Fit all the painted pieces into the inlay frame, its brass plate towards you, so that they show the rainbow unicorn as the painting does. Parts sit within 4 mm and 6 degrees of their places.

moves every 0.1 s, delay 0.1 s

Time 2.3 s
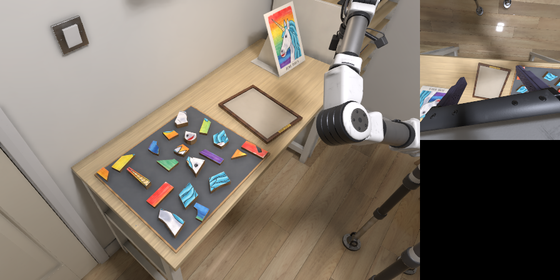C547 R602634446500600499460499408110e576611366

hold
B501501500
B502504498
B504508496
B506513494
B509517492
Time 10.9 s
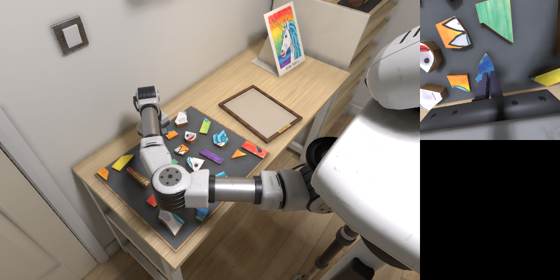C547 R451703431499600499435499424000e478643344

R500506500
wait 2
R500505500
R500503500
R500499500
R500495500500500500540
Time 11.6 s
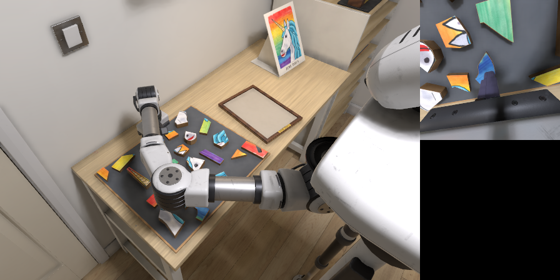C547 R451703431499600499435499424000e478643345

R500489500500500500540
R500486500500500500540
R500488500500500500540
R500492500500500500540
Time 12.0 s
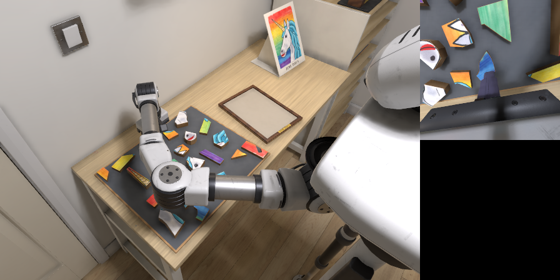C547 R451699431499600499435499424006e478641345

R500496500500500500540
R500498500500500500529
R500500500
hold
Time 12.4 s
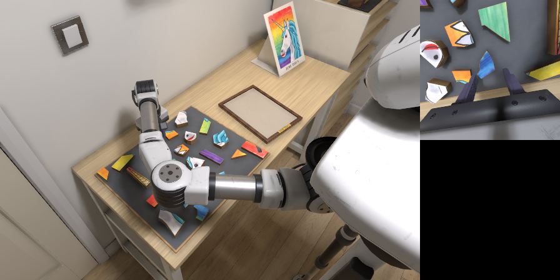C547 R451697431499600499435499424057e478640345

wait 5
R501500500500500500494
R502500501500499500500
R504500501
R505501502500499500500
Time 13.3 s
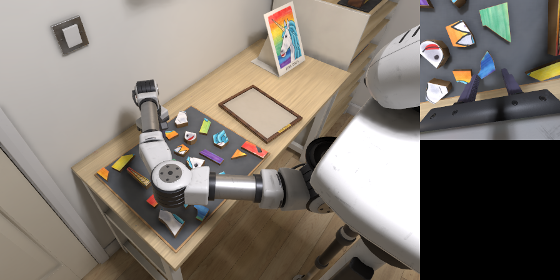C547 R452698432499600499435499424051e478640344

R505503502500499500500
R504505502500499500500
R504508501500499500500
R503509501
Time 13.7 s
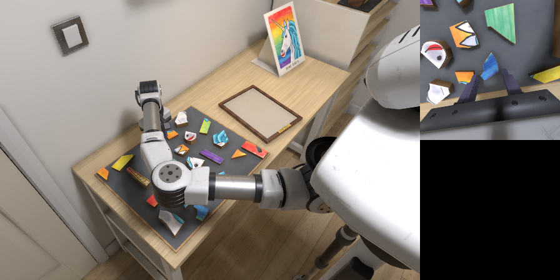C547 R453699432499600499437499423051e478640345

R502510500
R500510500
R500509500
R500507500
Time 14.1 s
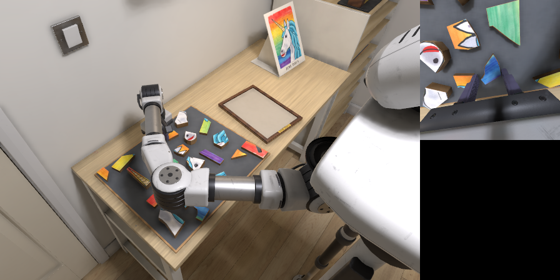C547 R454703432499600499437498423051e478642345

R500504500
R500502500
hold
R500501500500500500460
R500500500500500500460
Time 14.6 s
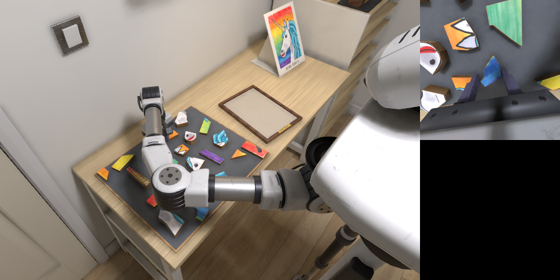C547 R454705432499600499437499423051e478643345

R500500500500500500460
R500500500500500500460
R500500500500500500490
R500500500500500500490
R500500500500500500490
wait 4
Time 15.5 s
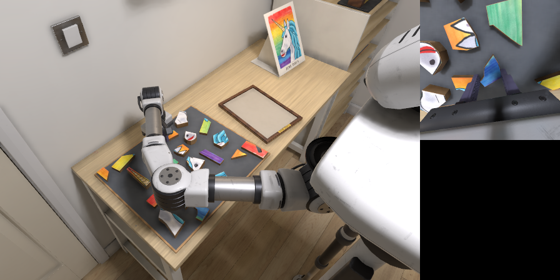C547 R454705432499600499437499423046e478643345

R500498500
R500495500
R500489500
R501483500500499500500
R504480501500497500500
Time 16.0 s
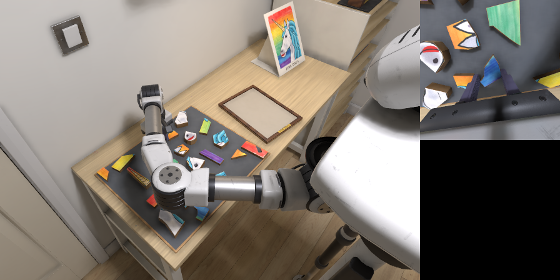C547 R454702432499600499437499423046e478642345

R508481502500494500500
R516487504500490500500
R525493506500484500500
R535497509500477500500
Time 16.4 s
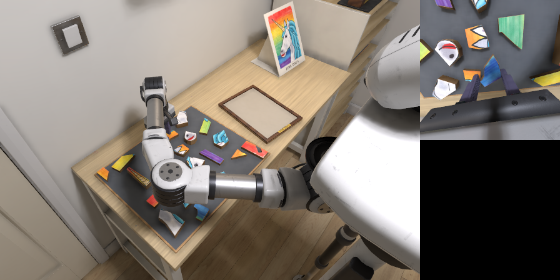C547 R459695434499600499446498416046e478638345

R543499512500471499500
R551500514500467499500e500502510
R556500515500463499500
R559500515500461500500
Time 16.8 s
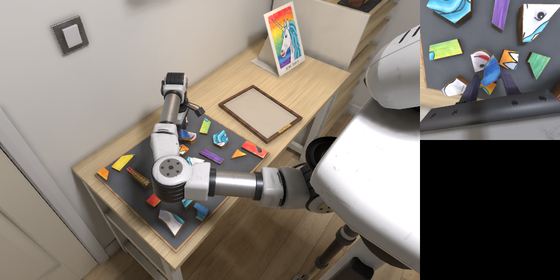C547 R477695438499600499485499401046e478637347

R559499515500461500500
R560500515500461499500
R560500515500461499500
R560500515500460499500
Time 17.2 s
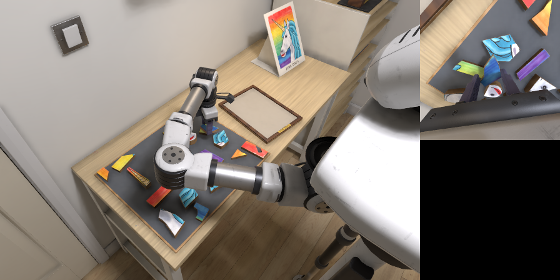C547 R502695444500600499539499408046e479636355

R559500516500460499500
R559500516500460499500
R559500515500461500500
R559500515500461500500
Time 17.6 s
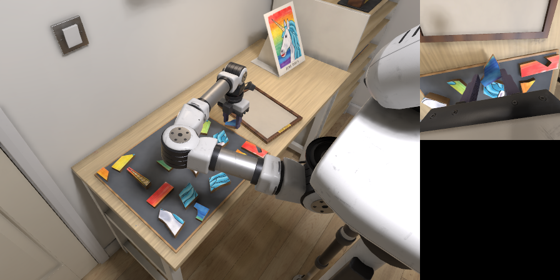C547 R526695451500600499582499443046e482634368

R559500515500461499500
R557502515500462499500e519498541
R554505514500464500500e521502541
R547508512500468500500e520501535
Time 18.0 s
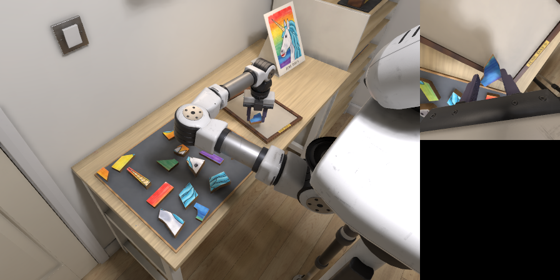C547 R550695457500600500600500492046e489631385

R539510510500474499500e518501528
R528510507500481499500e514504521
R519508505500486500500
R511505503500492500500
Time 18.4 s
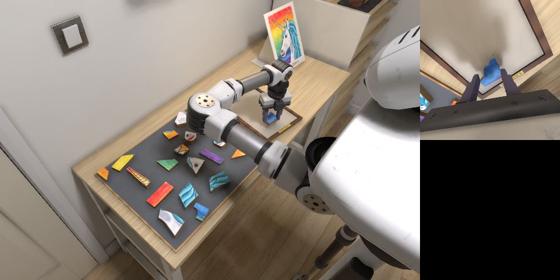C547 R564699460500600500597500526046e496632398

R505503502
R501501501500499499500
hold
R500500500500500500500
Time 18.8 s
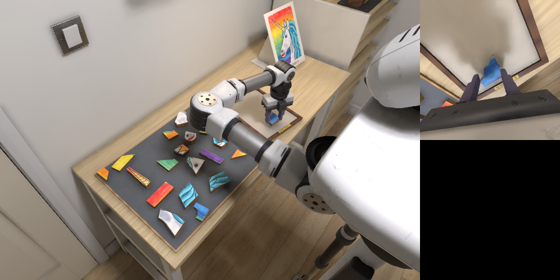C547 R566700461501600500595499531046e498633400

hold
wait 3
R500502499500500501500
R499505499499500502500
R499506499
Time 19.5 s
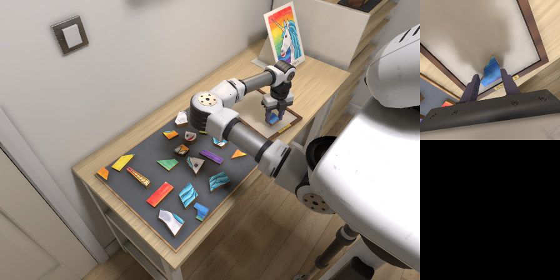C547 R566701461500600500595500531046e498633400

R500506499
R500506499
R500506500
R500505500
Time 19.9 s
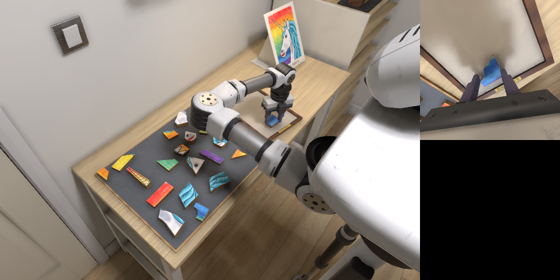C547 R566703460499600499595502531046e498634401

hold
R500501500
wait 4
R500500500500500500514
R500500500500500500504
hold
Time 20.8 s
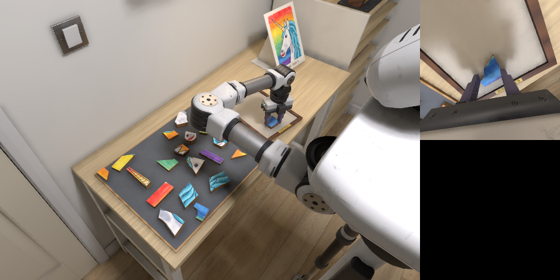C547 R566704460499600499595501531046e498634401

hold
R500499500
R500498500
R500493500
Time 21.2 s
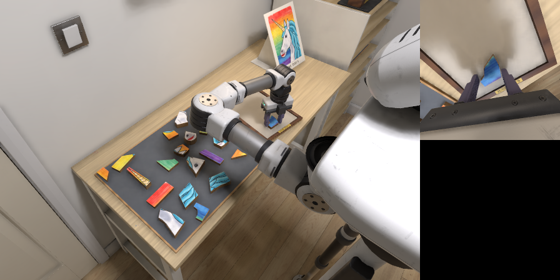C547 R566704460499600499595501531050e498634401

R500486500
R498480499500499500500
R495479496500498500500
R488483491500497500485
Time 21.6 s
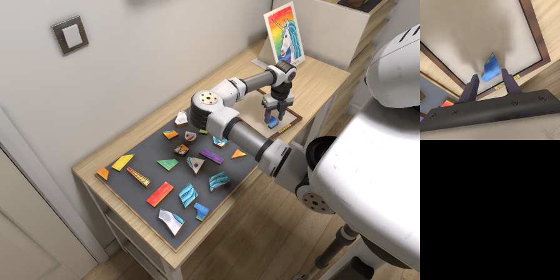C547 R566699460499600499595501531050e498632401

R481489486500495500500
R471495480500491500500
R463498473500488500500
R454500466500486500500
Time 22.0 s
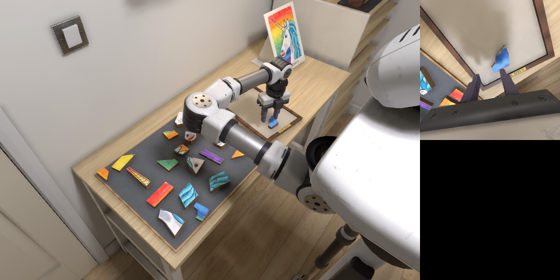C547 R558694455499600499592501539036e493628392

R448500462500485500500
R444500459500483501500
R442500458500482501500e483500430
R443501459500483500500
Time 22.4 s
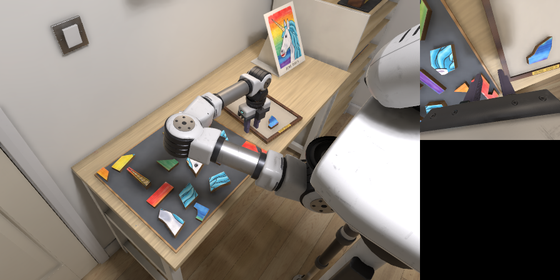C547 R538694440499600500582501557035e483627368

R446503461500484500500
R452504465500485500500
R459506470499487501500
R468507477499490501500
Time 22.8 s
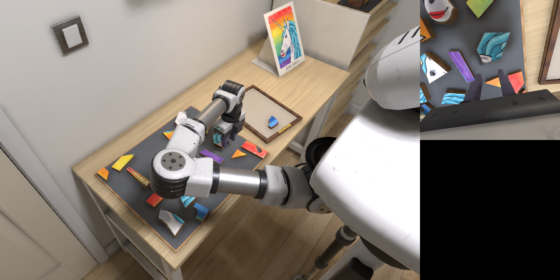C547 R516695424499600500566500575035e480628341

R476507483500493501500
R485505489500496500500
R493502495
R497501499
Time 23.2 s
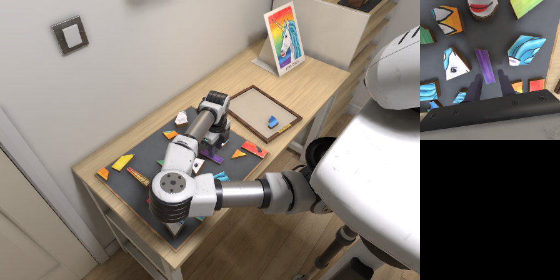C547 R505698417499600500558501582035e481628329

hold
hold
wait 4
R500502499
R499505499
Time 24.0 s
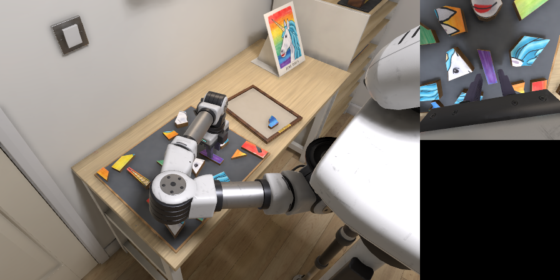C547 R504698416499600499558501582035e481628329

R499508499
R500510500
R500511500
R500510501
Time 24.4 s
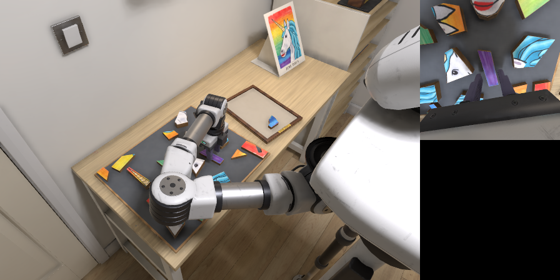C547 R504701416499600499558501582035e481630329

R500509500
R500506500
R500503500
hold
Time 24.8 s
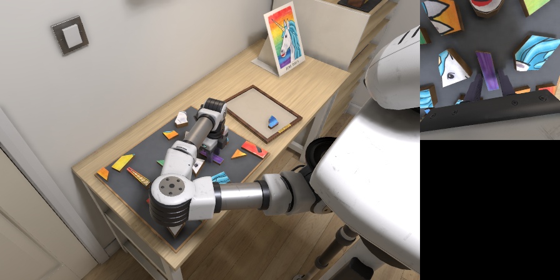C547 R504704416499600499558501582035e480632329

hold
R500500500500500500465
hold
hold
hold
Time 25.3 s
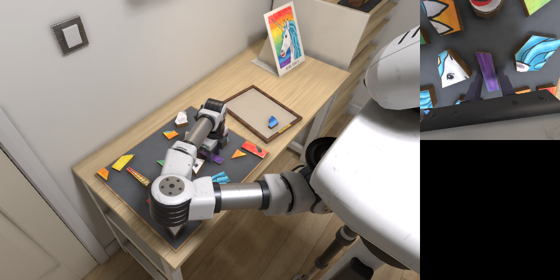C547 R504705416499600499558501582034e480632329

hold
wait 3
R500498500
R500496500
R500490500
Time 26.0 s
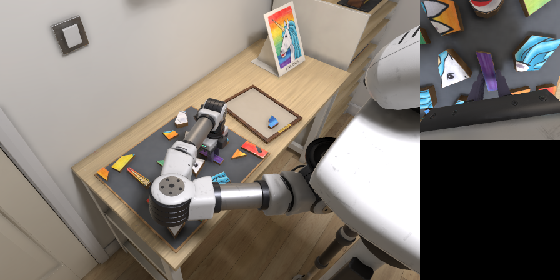C547 R504704416499600499558501582025e480632329

R500485500
R502481501500502500500
R505481502500504500500
R510486505500509500500
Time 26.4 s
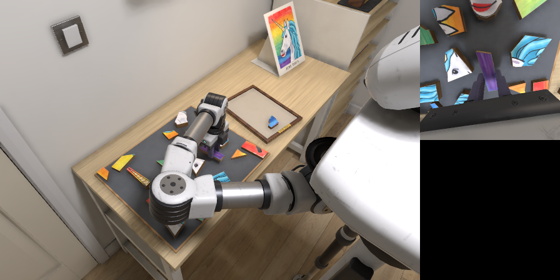C547 R505698416499600500559501581025e481629329

R516492509500514500500
R523497513500520500500
R528499516500525500500e496505527
R534500519500530499500e496508533
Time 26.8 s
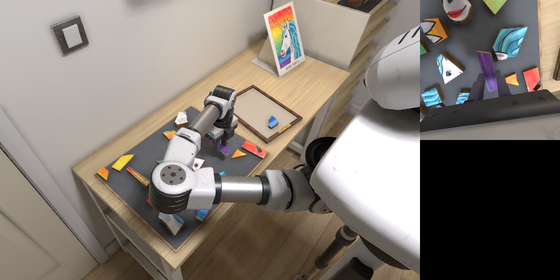C547 R512695420498600500576501566025e480627334

R538500521500534499500
R540500523500536500500
R541499523500537500500
R542500523500537500500
